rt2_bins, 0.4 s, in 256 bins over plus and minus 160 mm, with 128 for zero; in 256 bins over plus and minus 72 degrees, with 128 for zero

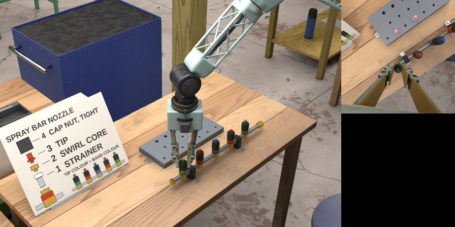R 894 320 113, 0 0 -100, -100 -6 0, 28. Base. Camera 890 1667 1248, 3 -82 -57, -100 -4 0

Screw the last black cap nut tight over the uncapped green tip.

0 128 128 128 128 128 66 226 128 128 128
